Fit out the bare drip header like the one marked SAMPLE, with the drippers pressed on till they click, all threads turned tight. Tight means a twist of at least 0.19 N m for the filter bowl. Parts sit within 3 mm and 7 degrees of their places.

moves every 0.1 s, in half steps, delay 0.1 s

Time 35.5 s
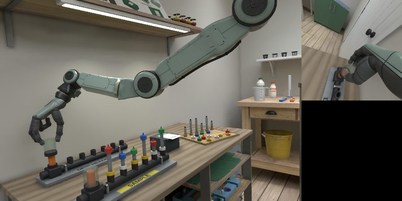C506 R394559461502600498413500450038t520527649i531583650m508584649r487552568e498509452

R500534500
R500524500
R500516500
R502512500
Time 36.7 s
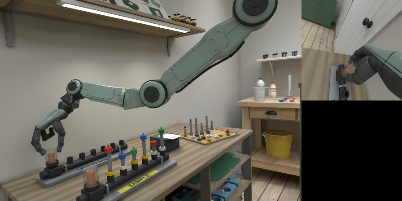C506 R395568461501600497403500474038t520527649i531583650m508583649r487552568e503519448

R500502500500562500500
R500502500500564500500
R500502500502564498500
R500502500502564498500
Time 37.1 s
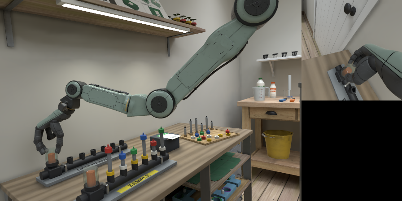C506 R395568461499600496402500520038t520527649i531583650m508583649r487552568e507527441

R500502500502564500500
R500502500500566500500
R500502500500566498500
R500502500502566498500
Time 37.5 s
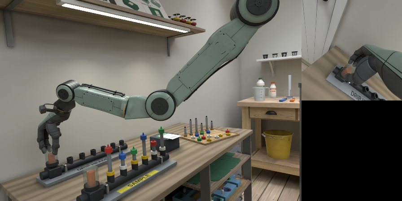C506 R395568461497600497424500564038t520527649i531583650m508583649r487552568e506526434

R500502500502560498500
R500502500500552498500
R500502500500548498500
R500502500500546498500
